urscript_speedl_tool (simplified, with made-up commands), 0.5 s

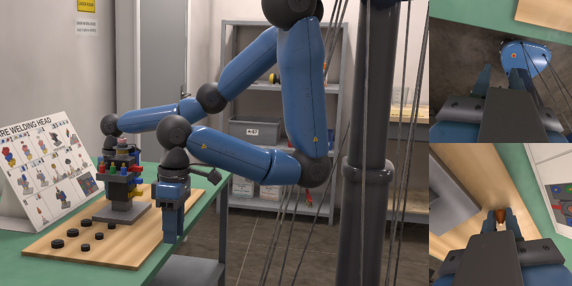R -307 507 1542, 0 100 0, -81 0 58, 22. L -78 426 1039, 0 100 0, 23 0 97, 37. Base. Camera 1395, 1 21 98, 100 -3 0

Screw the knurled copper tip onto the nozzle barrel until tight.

right: speedl(in_tool([-0.002, 0.001, -0.015, 0.00, 0.00, 0.00]), a=5)
right: rq_move(254)
left: speedl(in_tool([0.000, 0.000, 0.000, 0.00, 0.00, 0.00]), a=5)
left: rq_move(154)
set_base([0.000, 0.000, 0.000])
